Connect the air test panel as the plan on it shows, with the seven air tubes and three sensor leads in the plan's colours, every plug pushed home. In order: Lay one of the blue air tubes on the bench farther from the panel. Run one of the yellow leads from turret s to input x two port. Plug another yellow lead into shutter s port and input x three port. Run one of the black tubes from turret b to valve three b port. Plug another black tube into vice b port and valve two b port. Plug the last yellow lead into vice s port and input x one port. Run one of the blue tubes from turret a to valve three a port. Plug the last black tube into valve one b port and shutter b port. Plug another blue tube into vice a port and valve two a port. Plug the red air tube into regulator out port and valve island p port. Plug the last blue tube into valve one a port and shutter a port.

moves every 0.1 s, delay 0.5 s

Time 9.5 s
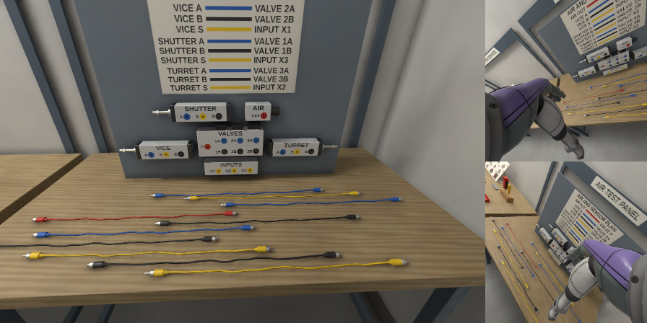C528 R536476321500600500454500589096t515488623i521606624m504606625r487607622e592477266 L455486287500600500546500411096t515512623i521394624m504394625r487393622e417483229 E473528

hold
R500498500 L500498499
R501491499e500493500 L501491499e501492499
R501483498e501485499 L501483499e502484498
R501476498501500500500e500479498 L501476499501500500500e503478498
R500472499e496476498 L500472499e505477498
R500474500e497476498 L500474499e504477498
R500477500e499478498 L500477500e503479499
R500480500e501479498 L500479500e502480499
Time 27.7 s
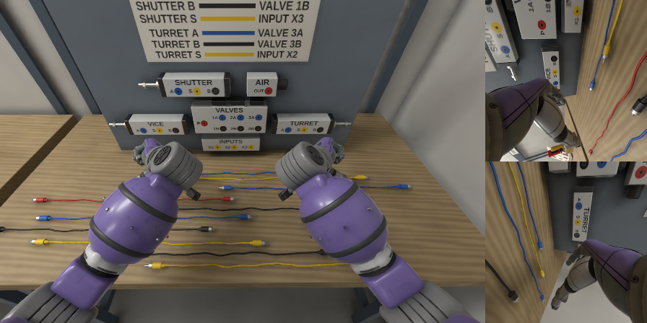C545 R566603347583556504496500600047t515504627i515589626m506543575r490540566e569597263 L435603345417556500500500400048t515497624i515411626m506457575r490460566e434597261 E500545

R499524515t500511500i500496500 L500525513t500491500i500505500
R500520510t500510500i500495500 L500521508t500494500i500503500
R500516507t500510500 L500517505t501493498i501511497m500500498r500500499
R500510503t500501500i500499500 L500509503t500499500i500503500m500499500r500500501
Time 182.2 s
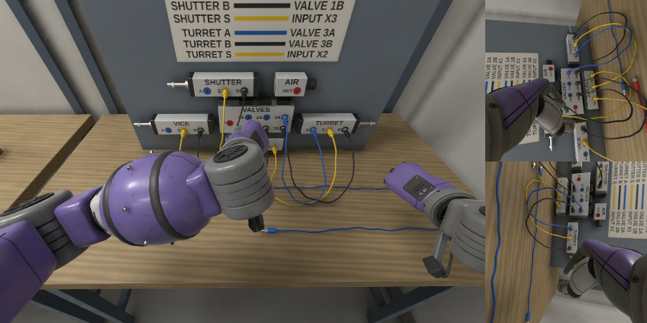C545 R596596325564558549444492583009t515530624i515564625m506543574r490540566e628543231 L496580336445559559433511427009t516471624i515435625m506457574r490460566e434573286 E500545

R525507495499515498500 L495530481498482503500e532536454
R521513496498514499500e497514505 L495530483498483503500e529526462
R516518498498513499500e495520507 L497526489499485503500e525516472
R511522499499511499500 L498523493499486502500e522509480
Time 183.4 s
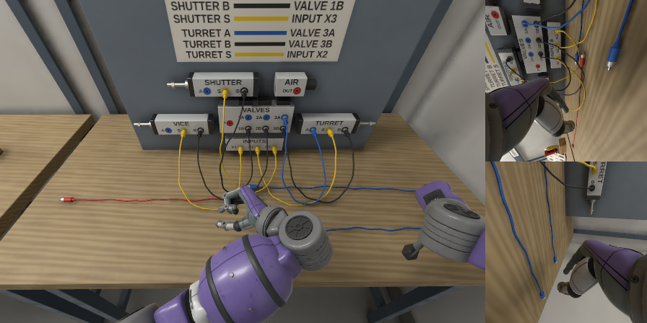C545 R621612318583556503497499600009t515530624i515564625m506543574r490540566e624557235 L491613316417556505495501400009t515471624i515435625m506457574r490460566e465602256 E500545

hold
B500496500
B500490500
B501482500
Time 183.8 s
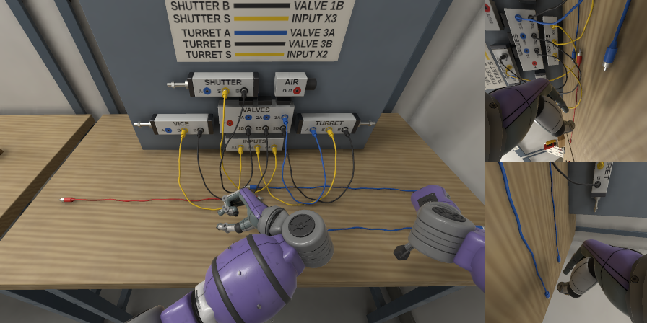C545 R621615318583556500500499600009t515530624i515564625m506543574r490540566e623562236 L491615316417556501499501400009t515471624i515435625m506457574r490460566e468602255 E500545

B501476500
B501471500
B500467500
B501466500
B501466500
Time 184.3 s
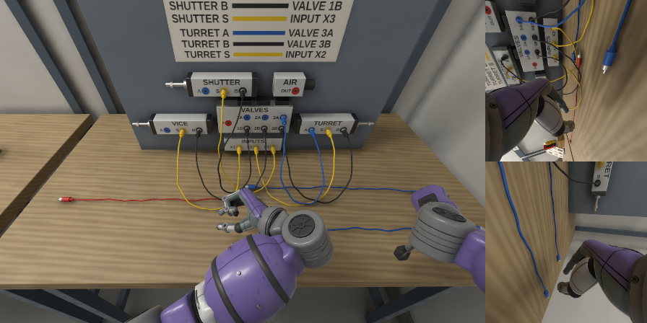C545 R622614318583556500500499600009t515530624i515564625m506543574r490540566e622562236 L491615316417556501499501400009t515471624i515435625m506457574r490460566e467602255 E500545

B501468500
B500471500
B500477500
B501483500
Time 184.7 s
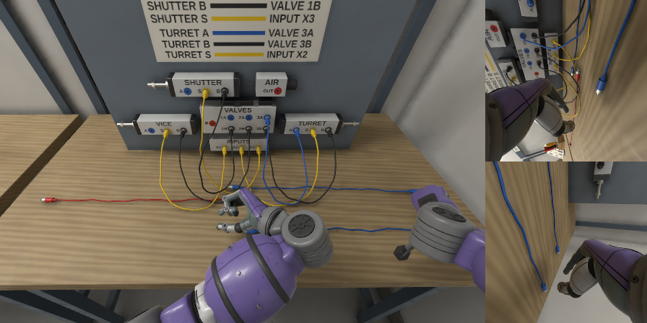C545 R621614318583556500500499600009t515530624i515564625m506543574r490540566e621562236 L491615316417556501499501400009t515471624i515435625m506457574r490460566e466602255 E500545

B501491500
hold
hold
hold
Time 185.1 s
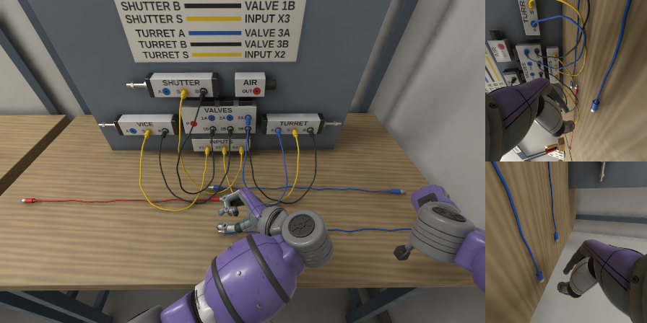C545 R621615318583556501500499600009t515530624i515564625m506543574r490540566e621561236 L491615316417556501499501400009t515471624i515435625m506457574r490460566e466602255 E500545

hold
hold
R500506500 L500506500
R500511500 L500511500e497500501
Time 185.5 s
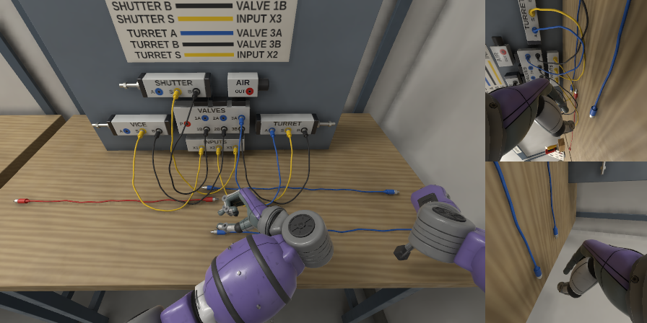C545 R621615318583556501500499600009t515530624i515564625m506543574r490540566e623561236 L491615316417556501499501400009t515471624i515435625m506457574r490460566e468602255 E500545

R500515500 L500515500e494499504
R501516500 L500516500e493498506
R500515500 L500515500e495499504
R500512500 L500511500e497499503
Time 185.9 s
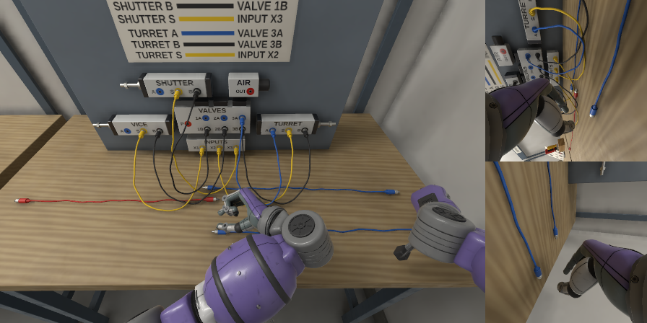C545 R621615318583556501500499600009t515530624i515564625m506543574r490540566e622562236 L491615316417556501499501400009t515471624i515435625m506457574r490460566e468602255 E500545

R500507500 L500507500
hold
hold
hold
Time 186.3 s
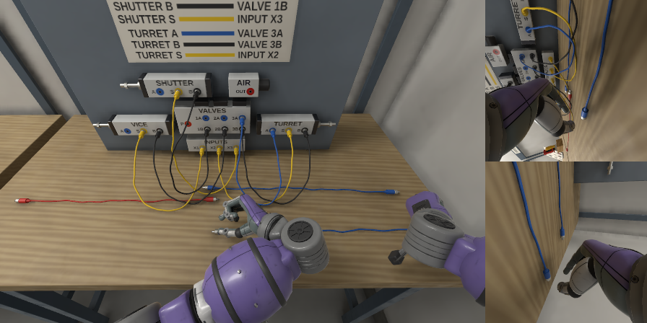C545 R622621318583556500500499600009t515530624i515564625m506543574r490540566e621565236 L491621316417555501499501400009t516471624i515435625m506457574r490460566e466602256 E500545

R500505500 L500504500
R499510500 L499509500e497500502
R499513500 L499513500e495499504
R499513500 L499513501e496499504
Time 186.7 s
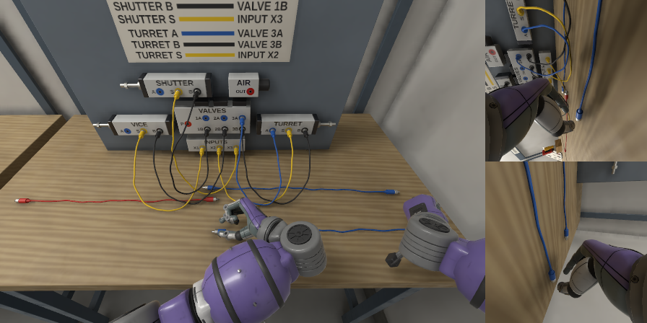C545 R622624318583556500500499600009t515530624i515564625m506543574r490540566e620567236 L491624316417556501499501400009t516471624i515435625m506457574r490460566e465602257 E500545

R500511500 L500510500
R500508499 L500507500
R500504500 L501504500
hold
L500501500t501500501
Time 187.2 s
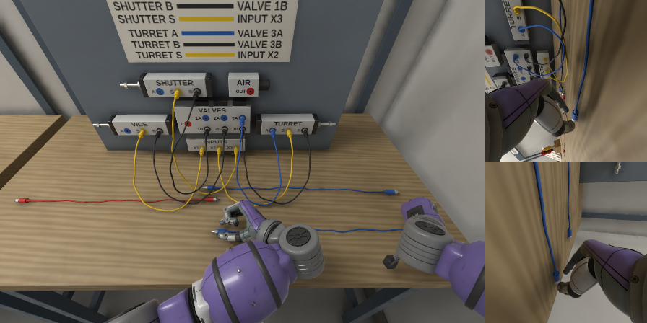C545 R621627318583556500500499600009t515530624i515564625m506543574r490540566e619568236 L491627316417556501499501400009t515471624i515435625m506457574r490460566e464601257 E500545

Lt501497499i501504499
Rt501502500i500498500 Lt502490498i502510498m500500497r500500497
Rt501504500i501496500 Lt502485496i502515496
Li502513496m500500497r500500497
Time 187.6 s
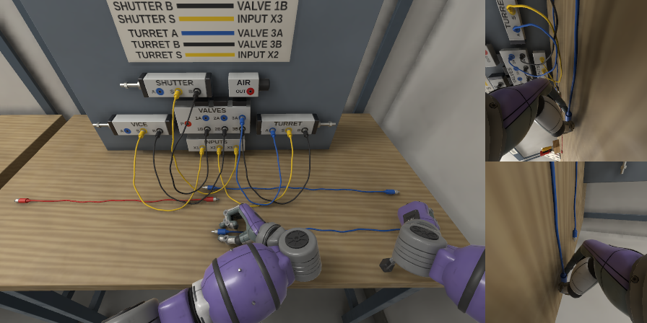C545 R621630318583556501500499600009t514530624i515564625m506543574r490540566e618570236 L491630316417556501499501400009t514471624i515435625m506457574r490460566e464601258 E500545

Rt501504500i501495500 Lt501490497i502512496m500500497r500500497
Rt500503500i500494500 Lm500500497r500500497
Rt500503501i500494500 Lm500500497r500500497
Rt500504500i501493499 Lm500500497r500499497
Rt501503499i501494498
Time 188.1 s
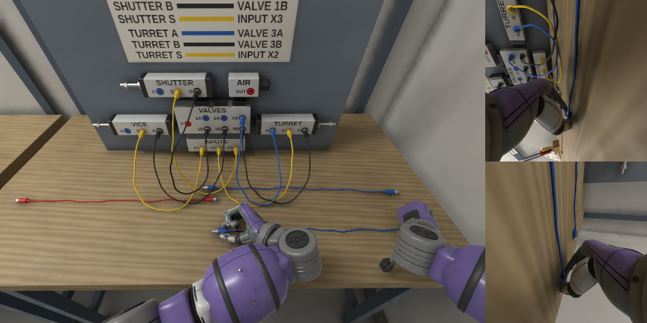C545 R621630318583556501500499600008t514530624i515564625m506543574r490540566e618570236 L491630317417556501499501400002t515465623i516439625m506457572r490460564e464601257 E500545

Rt501508497i502489496m500500498r500501498 Lt501490497i502512496m500500497r500499498
Rt502513495i503484494m500500497r500500497
Rt502514495i503484494m500500497r500500497 Lm500499497r500499498
Rt502515495i503484494m500500497r500500497
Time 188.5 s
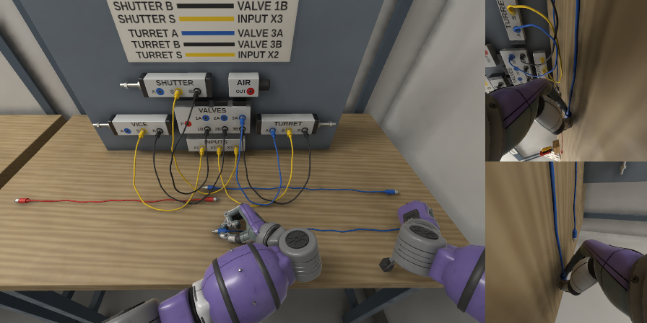C545 R621630319583556501500499600002t515534624i515560626m506543574r490540566e618570236 L491630317417556501499501400000t515464623i516441624m506457568r490460560e464601257 E500545

Rt502514495m500500497r500500497
Ri503483494m500500497r500500497
Rm500500497r500501497
R500500499 L500500500
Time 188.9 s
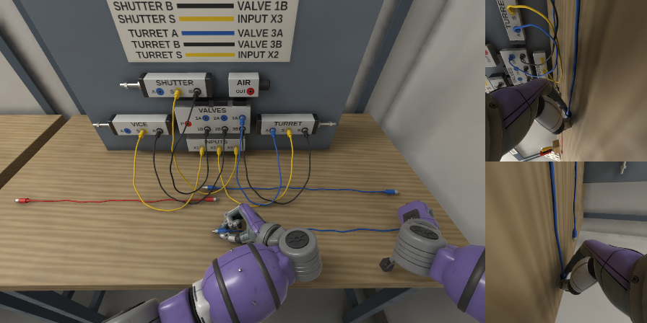C545 R621630319583556501500499600001t515535624i516558626m506544572r490541564e618570236 L491630317417556501499501400000t515464623i516441624m506456565r490459557e464601257 E500545

R499494499499499501500m500500497r500501497 L500493500500501500500
R499485499500498501500 L501485499
R499475500t502512496i501486495m500500497r500501498 L502475499500502500500t501494498i501508498r500499500e501499500
R497470500500498500500t501507498i500491497m500501498 L502470500500502500500t501497499i501504499e504501496
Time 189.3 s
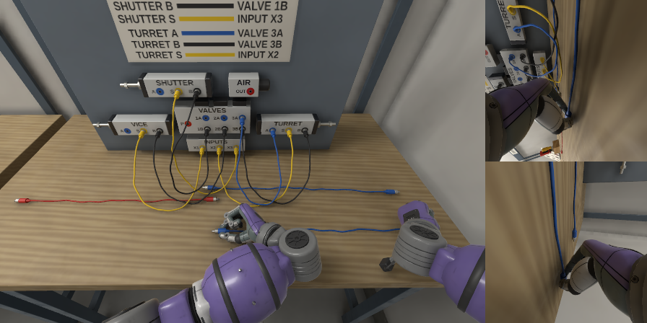C545 R621630319583556501500499600000t515536624i516558626m506544569r490540560e618570236 L491630317417556501499501400001t515464623i516441624m507455563r490458556e464601257 E500545

R491464502500496500500t501506498i500493497r500501500 L498465502500504499500m500500501e502502496
R483463504500494500500 L492465504501505500500r500500501e496502497
R470468508501492501500i501493498m500500501r500500501 L481470509502508500500t500495499i500506499e486504494
R459474513501490501500 L472477513502511500500t501493498i501507498e474505493
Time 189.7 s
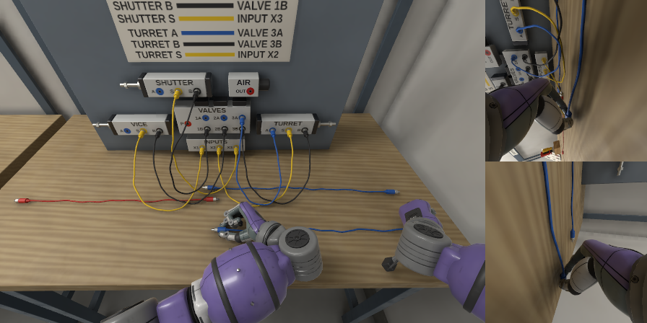C545 R621627318583556502499499600000t515536624i517558626m506544565r490542557e620568235 L491627316417556502498501400001t515464623i516441624m507455563r490458556e463601258 E500545

R453479515501488501500t501508498i501492498 L466483514502512501500t501495499i501506498
R450480516501487501500 L464484515503512501500t501493498i501507497m500499499r500500499
R450482514501487501500 L465486515504512501500t501491497i501508497
R449482514502487501500t501507498 L465486514505513501500t501490497i501509497
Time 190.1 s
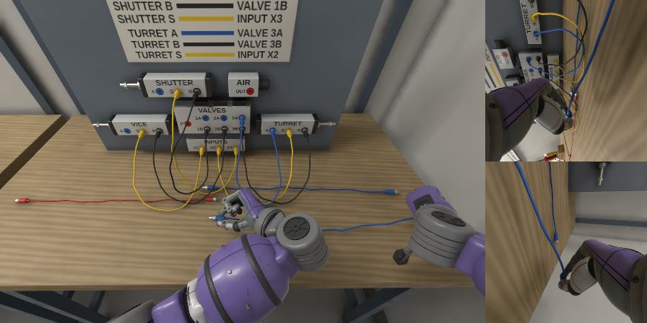C545 R618615319582556506494499600002t515534624i516558626m506545564r490543556e623561235 L491615317418557506494501400002t515465623i516441625m507456563r490457556e463602256 E500545

R450483513502486501500e485514521 L464487513506513501500t501488496i502511496
R449484511501486502500e485512521 L464489511506514501500
R448486509501485502500r500500501e484512520 L464491509506515501500t500490497i501509497
R448488507502484502500e483512518 L465492507506516501500t501489496i502511496
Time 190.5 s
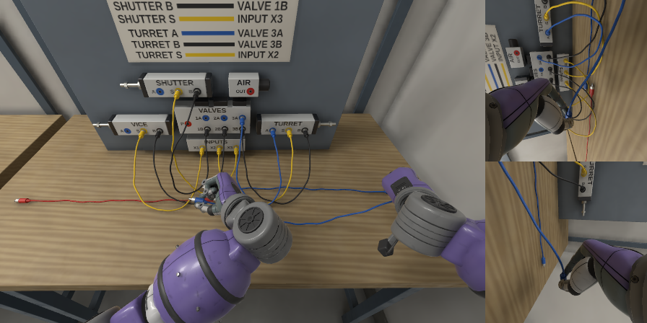C545 R598603325579558521477497597002t515535624i516558626m506545564r490543557e620565240 L477605323420556522476504403002t515465624i516441625m507455564r490457557e450603254 E500545

R447489505502483502500e483511518 L465493505506517500500t501491497i501509497
R448489504502483502500 L465495504506517499500t501492498i501508498
R446490504502482502500 L464496503506517499500t501494498i501506498e440451472
R446490504502482501500 L464495504506517499500t501495499i501505499e447445473
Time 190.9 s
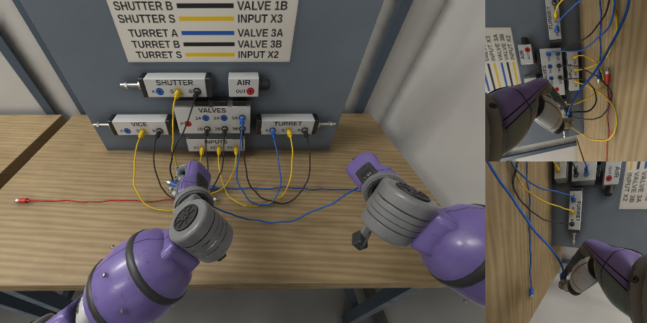C545 R576596331572559537458494591002t515535624i516558626m506545564r490543557e613572249 L462599330426552542458511410001t515464623i516441624m507455563r490457556e428600251 E500545

R448490504502483501500t501508498 L464495504504517498500t501493498i501507498e456443474
R447490504501483502500t501507498 L463496505503518498500t500495498i500505498
R446491504501482502500 L464495505502518498500t500496499i500504499
R448491506502482502500t501508498 L466495507502518498500m500501501r500500501
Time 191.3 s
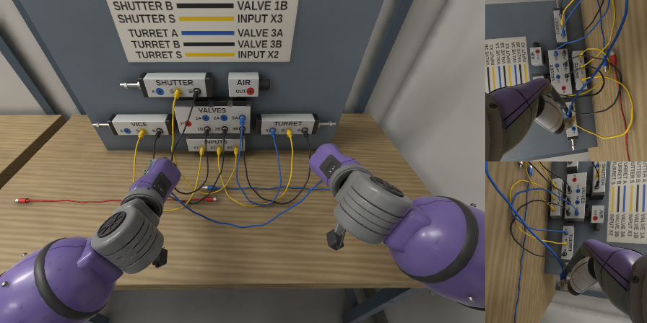C545 R554591334559559555438491578002t515535624i516558626m506545564r490543558e606577257 L448596333438547563438518424001t515464623i516441625m507455563r490457556e403588241 E500545

R450494511502482502500t502510497i502490497r500500499 L468498512501519498500
R451496517502481503500t502511497i502489496m500500499 L469503518499519499500t500495499i501506498
R455501525501481502500t502512496i502487495r500501498e485491521 L473508526497518499500t500493498i501508497
R460505533501481502500t502514496i502486495e487487521 L479510533496518500500t501492497i502509497
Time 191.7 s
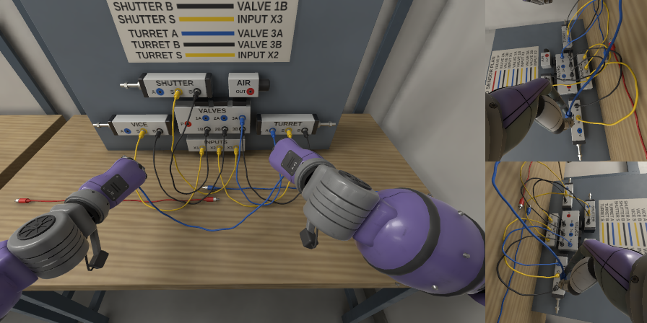C545 R530587336543559569421488559002t515535624i516558626m506545564r490543558e596580265 L433594335457543579421524443002t515465623i516441625m507455563r490457556e384565230 E500545

R466509540502482502500t502515495i503485495e488485520 L485512539495517501500t501490497i501510497r500500499
R473511542502483503500m500500499 L489513542494516502500t502488496i502511496m500499499
R484512541501486502500 L494514541494514503500t501487496i502512496
R493512540501489502500i501484494 L496512540495511503500
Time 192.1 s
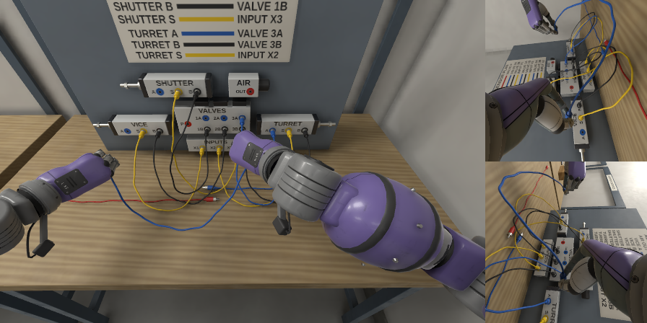C545 R508584341522557579408484536001t515535624i516558626m506545564r490543557e587580273 L420593340480543588410527466002t515465624i516441625m507456563r490457557e381558224 E500545

R499509535501492502500 L498508534496507503500i502513496
R502506531500495501500 L499505529497504502500
R503502523 L499502522
R502501517 L500501517499500501500
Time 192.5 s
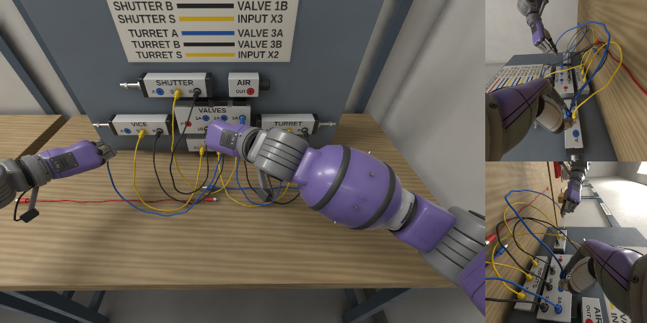C545 R493586354502556583403482515001t515535624i517558626m506545564r490543556e581574282 L414597354499548588404525485001t515464623i516441625m507456563r490457556e387567240 E500545

R501500509t501512496i502487495 L500500509t501492498i501508497
R501500503t501508498i501492497 L500500503t501496499i500505498
Rt501507498i501493498m500500501 Lm500500501r500500501
Rr500499501 Lm500501502
